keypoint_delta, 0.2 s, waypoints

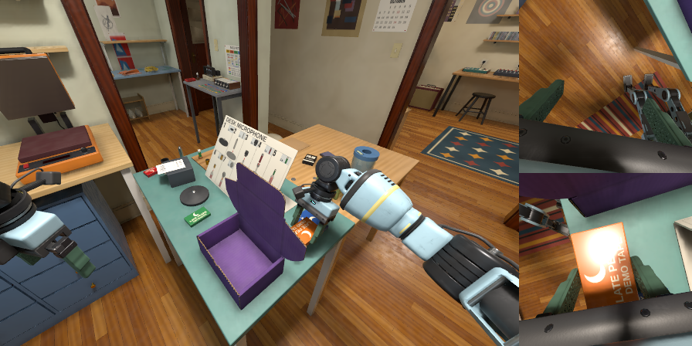R 134 500 393, -29 93 -22, -60 1 80, 68. L -367 351 204, 1 100 2, 98 0 -20, 110. Base. Head -6 36. Camera 1388, 0 59 81, 100 0 0

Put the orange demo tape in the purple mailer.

R501467492485499509517505506 L500500500 B500500500
